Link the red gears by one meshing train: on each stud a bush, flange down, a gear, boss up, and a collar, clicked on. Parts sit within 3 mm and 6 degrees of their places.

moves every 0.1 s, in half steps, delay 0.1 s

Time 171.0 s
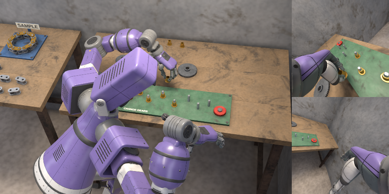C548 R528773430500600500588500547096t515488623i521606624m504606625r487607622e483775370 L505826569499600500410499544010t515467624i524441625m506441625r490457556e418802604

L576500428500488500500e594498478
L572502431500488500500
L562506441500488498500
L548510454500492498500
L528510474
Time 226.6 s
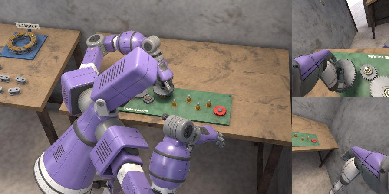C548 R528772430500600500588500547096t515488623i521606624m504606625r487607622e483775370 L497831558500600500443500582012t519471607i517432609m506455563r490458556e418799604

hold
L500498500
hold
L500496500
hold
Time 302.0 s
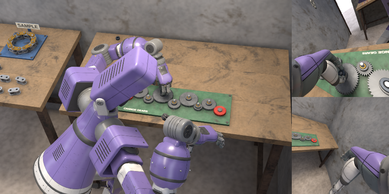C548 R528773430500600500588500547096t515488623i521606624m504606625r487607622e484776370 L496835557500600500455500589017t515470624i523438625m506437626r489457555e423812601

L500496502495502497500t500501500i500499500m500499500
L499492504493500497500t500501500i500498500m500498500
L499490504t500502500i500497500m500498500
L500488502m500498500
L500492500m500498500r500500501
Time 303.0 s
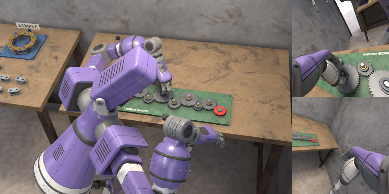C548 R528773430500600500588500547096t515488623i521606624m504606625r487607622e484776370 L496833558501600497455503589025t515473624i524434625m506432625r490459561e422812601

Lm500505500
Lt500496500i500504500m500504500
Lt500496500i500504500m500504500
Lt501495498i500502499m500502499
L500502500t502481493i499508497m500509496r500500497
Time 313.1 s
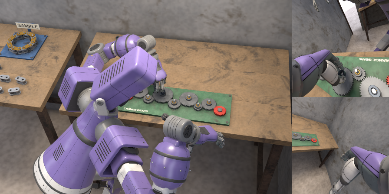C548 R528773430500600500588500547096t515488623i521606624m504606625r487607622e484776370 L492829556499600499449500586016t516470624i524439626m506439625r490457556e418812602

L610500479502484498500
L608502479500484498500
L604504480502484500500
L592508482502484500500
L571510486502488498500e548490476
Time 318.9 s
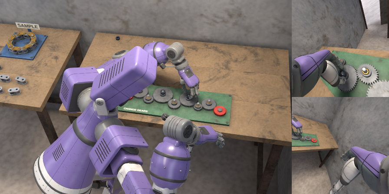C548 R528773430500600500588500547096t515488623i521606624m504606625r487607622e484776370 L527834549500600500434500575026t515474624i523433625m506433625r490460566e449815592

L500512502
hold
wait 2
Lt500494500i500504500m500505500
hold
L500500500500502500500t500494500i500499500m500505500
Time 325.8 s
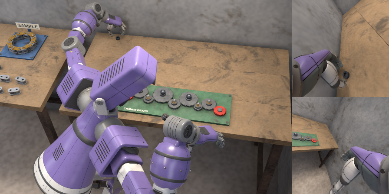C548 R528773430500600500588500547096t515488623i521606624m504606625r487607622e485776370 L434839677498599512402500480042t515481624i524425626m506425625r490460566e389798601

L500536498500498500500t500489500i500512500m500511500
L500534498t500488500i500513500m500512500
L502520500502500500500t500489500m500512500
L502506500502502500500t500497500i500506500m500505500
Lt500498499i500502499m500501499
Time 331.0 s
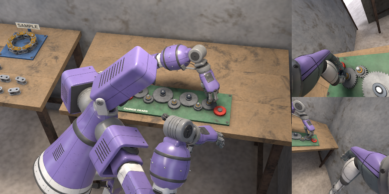C548 R528773430500600500588500547096t515488623i521606624m504606625r487607622e485776370 L550831539511599505456500590016t515469624i524439625m506438625r490458556e471808576

L500500500498500500500
L498500500496500501500
L496504503494500501500
L498508502
L500510500
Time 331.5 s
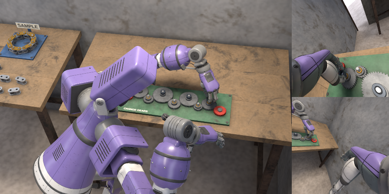C548 R528773430500600500588500547096t515488623i521606624m504606625r487607622e485776370 L550831539510599503456502590016t516469624i524439625m506438625r490457556e470809576

L500512498
L500512500
L498514500
L498512500
hold
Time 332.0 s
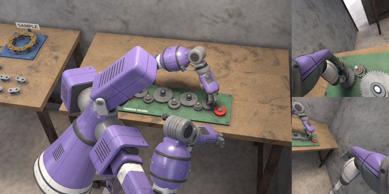C548 R528773430500600500588500547096t515488623i521606624m504606625r487607622e485776370 L550834539510599502456502590016t516469624i524439625m506438625r490457556e470811576

hold
hold
Lt501491497i499505498m500505498
Lt500498500i500501500m500501500
L500500502498500502500t500501500i500499500m500499500
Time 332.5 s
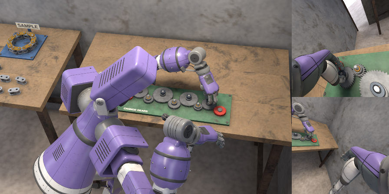C548 R528773430500600500588500547096t515488623i521606624m504606625r487607622e485776370 L550835539510599502456503590016t515469624i524439625m506437625r490457556e469811576

L503498506495500505500t500501500i500498500m500499500
L505492505492500510500t501502500i500498500m500498500
L503488504490500514500t501502500i500498500m500498500
L502490500494500511500
Lt500501500i500497500r500501502
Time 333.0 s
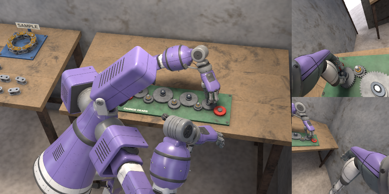C548 R528773430500600500588500547096t515488623i521606624m504606625r487607622e485776370 L550833540503600497455504589022t515472624i524436626m506434625r490457556e472809574

Lm500499500r500501505
Lt500501500i499498500r500501505
Lt499498501i499504500m501503500r500502508
L500502502500502500500t499496501i499506500m501505500
Lm500505500
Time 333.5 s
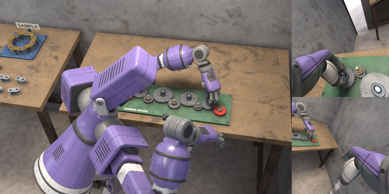C548 R528773430500600500588500547096t515488623i521606624m504606625r487607622e485776370 L550833540502600497455504589022t515472625i524435626m506435625r490459564e473809573

L500502500t500494500i500505500m500505500
Lt501489497i500506498m499505498r500500499
Lt502478492i499511496m499511495r500500497
Lt502484494i499507497m500508496
L500510502r500500497
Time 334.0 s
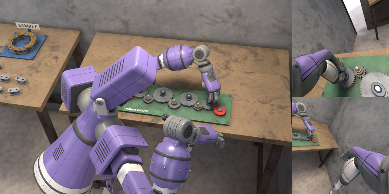C548 R528773430500600500588500547096t515488623i521606624m504606625r487607622e485776370 L550833540502600497456504590007t515463623i524443624m506439625r490460564e473809573

L500516502500498500500t502486495i498506498m500509496r500500497
L500526502
L500532502t502486495i498507498r500500497
L500534502
Lr500499497
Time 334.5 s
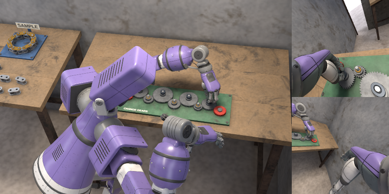C548 R528772430500600500588500547096t515488623i521606624m504606625r487607622e485776370 L550834540503600496455505589007t515462623i524442625m506438625r490460560e472809573

hold
Lt502487496i499506498r500499498
L500532502t502488496m500509497r500499499
L500518502t501493498i499502499m500505498r500500501
L500502502t501503500i500496500m500499499r500501505
L500498502t500510502i500492501m500495500r500501508
Lt500512502i500491501m500495500r500501508
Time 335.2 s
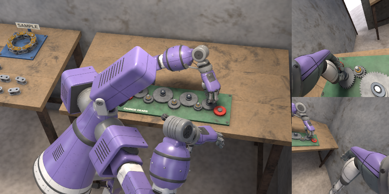C548 R528773430500600500588500547096t515488623i521606624m504606625r487607622e485776370 L550834540502600497455504589007t515462623i524441625m506438625r490459559e472809573

L500500498504500501500t500512501
L502504498507500503500t500505500i500498500r500500502
L502510498t500501500
L500516500502500502500t500499500
hold
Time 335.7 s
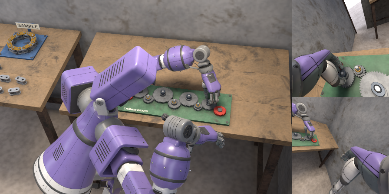C548 R528773430500600500588500547096t515488623i521606624m504606625r487607622e484776370 L550834540500600500455501589027t515475624i524433626m506433625r490460566e473808572

L500504500t500499500
hold
hold
Lt500495500i500505500m500505500
L500500500500502500500
Lt500495500i500506500m500505500
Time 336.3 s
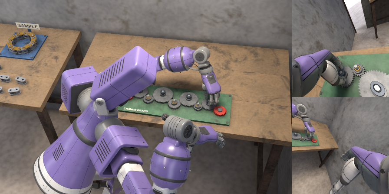C548 R528773430500600500588500547096t515488623i521606624m504606625r487607622e485776370 L550836540500600500455500590021t515471625i524435626m506435626r490460566e473809572

Li500500499m500499500
Lt500494498i499504498m500504498r500500499
L500498502500498500500t501487496i499507498m500507497r500500497
L500496500t501486496i499509498m500509497
L500494500t501489496i499508498m500508497r500500497
Lt501487496m500508497r500500497
Lt501485495i498508497m499509496
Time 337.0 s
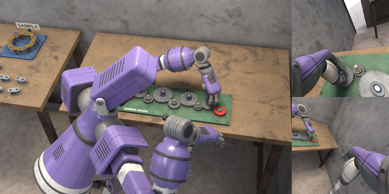C548 R528773430500600500588500547096t515488623i521606624m504606625r487607622e485776370 L550836540500600500455500589017t515468624i524437626m506436626r490460563e473809572

Lt501484495i498509497r500500497
Lr500500497
L500500500
Lr500499497
hold
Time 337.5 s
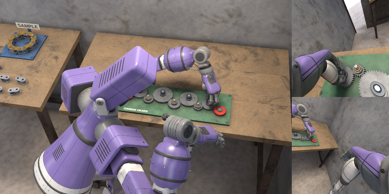C548 R528773430500600500588500547096t515488623i521606624m504606625r487607622e485776370 L550836540500600500455500589016t515468624i524437625m506436625r490460559e473809572

hold
L500496500t501487496i499507498m500507497r500499499
L500494502500502500500t500494498i499503499m500503499
Lt500501500i500499500m500499500r500500501
L500492500i500499500m500499500r500501501
L500480500t500502500i500499500m500498500
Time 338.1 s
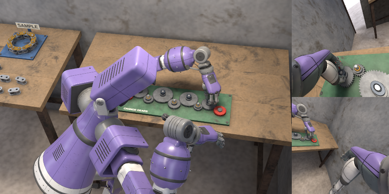C548 R528773430500600500588500547096t515488623i521606624m504606625r487607622e485776370 L550835540500600500456500590019t516469624i524436626m506435626r490458557e473809572

L500470500500498500500t500502500i500499500m500498500
L500462500t500505500i500496500m500496500r500500501
L498462500t500510500i500490500m500491500r500501505
L500466500t500510500r500501506
L500476500r500501506
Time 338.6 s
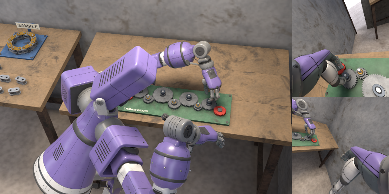C548 R528773430500600500588500547096t515488623i521606624m504606625r487607622e485776370 L550827540500600500455500589033t515476624i524429626m506428626r490460560e474805572

Lm501498500r500500504
L500496500
hold
Lr500500501
hold
B500498504
B500494510
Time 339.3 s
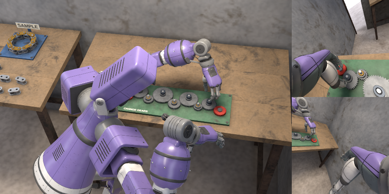C548 R528773430500600500588500547096t515488623i521606624m504606625r487607622e485776370 L550824540500600500455500589041t515481624i524425626m507425626r490460566e475803571

B500489518
B501484525
B501480532
B501476539
B501473545
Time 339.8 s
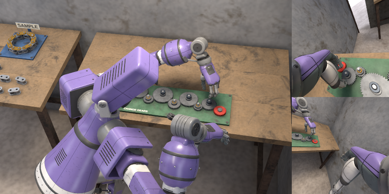C548 R534772433500600500585500553096t515488623i521606624m504606625r487607622e495776370 L548824544500600500449500586041t515481624i524425626m507425626r490460566e471803570

B502469551
B502466555
B503464559
B503462562
L500500500 B503461564
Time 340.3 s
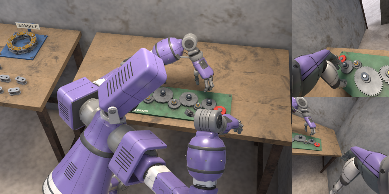C548 R548773442500600500574500567096t515488623i521606624m504606625r487607622e521776372 L542824554500600500434500575041t515481624i524425626m507425626r490460566e461803565

B503461565
B503460566
B503460566
B503461564
B503463561
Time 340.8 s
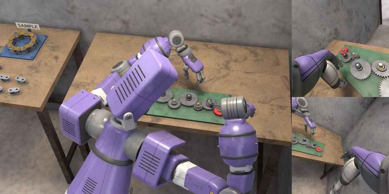C548 R564773457500600500556500583096t515488623i521606624m504606625r487607622e553776383 L532824564500600500419500558041t515481624i524425626m507425626r490460566e450803557

B502464558
B502467554
B502471548
B502473545
B501477538
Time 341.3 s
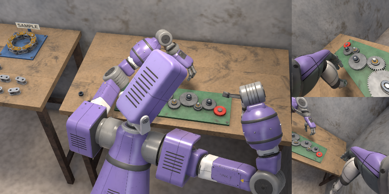C548 R575773474500600500537500593096t515488623i521606624m504606625r487607622e582776401 L520824572500600500408500539041t515481624i524425626m507425626r490460566e442803547

B501481531
B500485524
B500490517
B500495510
hold
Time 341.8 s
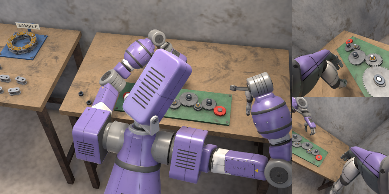C548 R578773482500600500528500596096t515488623i521606624m504606625r487607622e591776409 L515824574500600500405500530041t515481624i524425626m507425626r490460566e439803542

hold
hold
hold
hold
hold
L476502501500492500500
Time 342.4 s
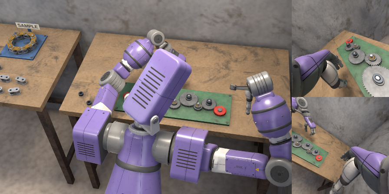C548 R578773482500600500528500596096t515488623i521606624m504606625r487607622e591776409 L515824574500600500405500530041t515481624i524425626m507425626r490460566e439803542

L449502498500482500500
L418504497500470500500
L400504497500462500500
L391506497498460500500
L391504495498460500500
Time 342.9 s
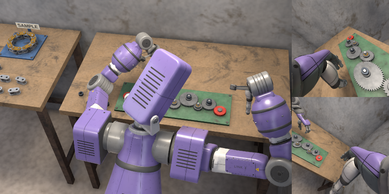C548 R578773482500600500528500596096t515488623i521606624m504606625r487607622e591776409 L500825574500600501401500512042t515481624i524425626m507425626r490460566e422809542

L391506495498460500500
L389506495500460500500e389506462
L391504497500462500500e394498455
L389504497498460500500e396494449
L389504497498460500500
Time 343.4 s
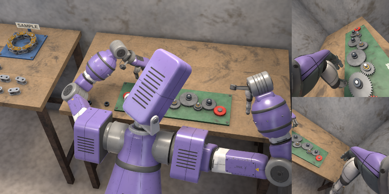C548 R578773482500600500528500596096t515488623i521606624m504606625r487607622e591776409 L472827572500600501403501476042t515481624i524425626m507425626r490460566e393813533

L391506497498460500500
L391506497500460502500
L391506497500460502500
L389504497500460500500
L391504497498460500500
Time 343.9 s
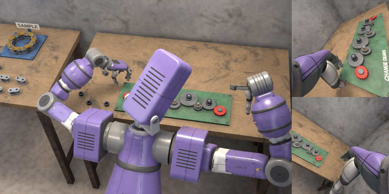C548 R578773482500600500528500596096t515488623i521606624m504606625r487607622e591776409 L444828571500600501417500444042t515481624i524425626m507425626r490460566e370809516

L391506497498460500500
L393506496500460500500
L389504495500460500500
L389506495500460500500
L389514497500460500500e483422424
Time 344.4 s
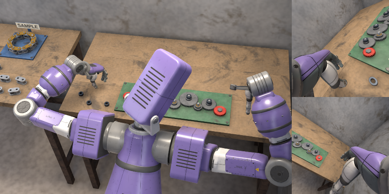C548 R578773482500600500528500596096t515488623i521606624m504606625r487607622e591776409 L416829570500600500442500418042t515481624i524425626m507425626r490460566e355791493

L398524497500462500500
L418536497500470500500
L445546498498480502500
L473538499
L492524500
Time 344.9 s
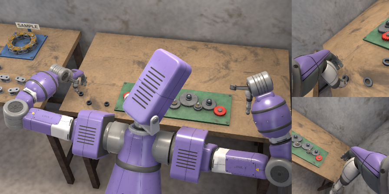C548 R578773482500600500528500596096t515488623i521606624m504606625r487607622e591776409 L393836569500600500468500405042t515481624i524425626m507425626r490460566e353777480

L500508500502500500500
hold
hold
hold
hold
L498520502500498500500t500495500i499507500m500506500
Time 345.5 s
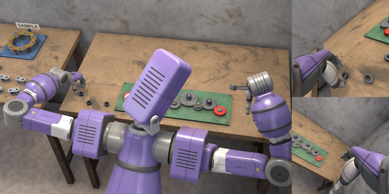C548 R578773482500600500528500596096t515488623i521606624m504606625r487607622e591776409 L392839569500600500469500405042t515481624i524425626m507425626r490460566e353777479

L498536502t500489500i499512500m500512500
L498534502t500488500i500513500m500513500
L500520500t500489500i500506500
L500508500t500497500i500506499m500506499
Lt500498499i499503499m500502499
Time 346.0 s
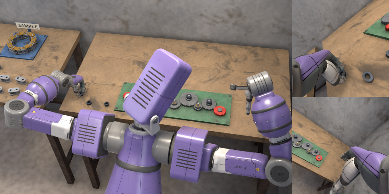C548 R578773482500600500528500596096t515488623i521606624m504606625r487607622e591776409 L392845569500600500470500405019t516471625i524437626m507437626r490460566e353778481

Lt500492497i499506498m499505497r500499498
Lt501485495i499507498m499507497r500500497
L500498500t501483495i499507498m499507497
L500490500i499508498m500508497r500500497
L500474500500502500500r500500497
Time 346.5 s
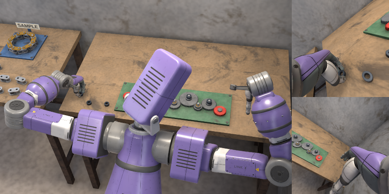C548 R578773482500600500528500596096t515488623i521606624m504606625r487607622e591776409 L392845569500600500470500405016t515470624i524439625m506438625r490460563e353778481

L502460498
L506448489500506500500r500500497
L516444477500514500500
L529448458500526500500
L542460441500534500500r500499498
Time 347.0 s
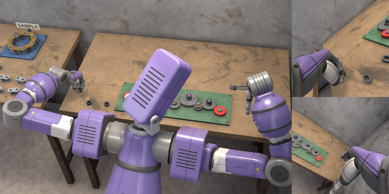C548 R578773482500600500528500596096t515488623i521606624m504606625r487607622e591776409 L393835567500600500465500406016t515470624i524440625m506438625r490460559e353775478

L548474434498538500500
L553486435498540500500
L555494438498540498500r500499498
L560498442500540498500
L563500447500540500500
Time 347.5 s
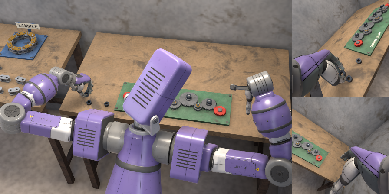C548 R578773482500600500528500596096t515488623i521606624m504606625r487607622e591776409 L406829551500600500437500423016t515470624i524440625m507438625r490458557e353772470

L566500453500540500500
L573500457498540498500
L574500463498538498500
L576502471500540500500
L579500479500540500500
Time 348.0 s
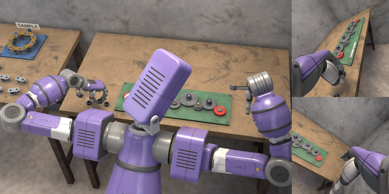C548 R578773482500600500528500596096t515488623i521606624m504606625r487607622e591776409 L424828540500600500414500449016t515470624i524440625m507438625r490458556e352776475

L581500488500540500500
L581500497500538498500
L584500504500540498500e550602621
L582498511500538498500e567592617
L583498519500540500500e583580614
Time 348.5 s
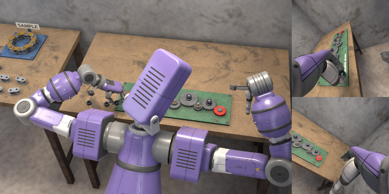C548 R578773482500600500528500596096t515488623i521606624m504606625r487607622e591776409 L444829537500600500402500482016t515470624i524440625m507438625r490458556e357796499

L580500523500540500500e591562601
L581500529500540500500e595546592
L577502532500540500500
L574500537500538500500
L571502539502538500500
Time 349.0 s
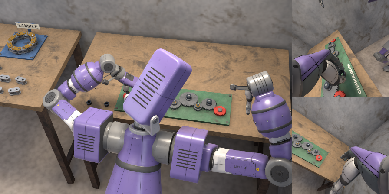C548 R578773482500600500528500596096t515488623i521606624m504606625r487607622e591776409 L464828544500600500401500517016t515470624i524440625m507438625r490458556e380811525

L560506535502532500500
L546508530502526500500
L526508517500516500500
L510506508
L502506502
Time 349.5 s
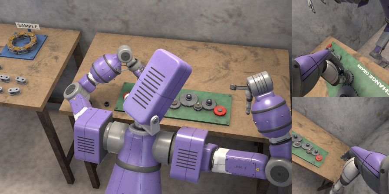C548 R578773482500600500528500596096t515488623i521606624m504606625r487607622e591776409 L478830552500600500409500542016t515470624i524440625m507438625r490458556e399813535

hold
hold
hold
hold
L500500498t502484495i498508497m499507498r500499500
L499504496
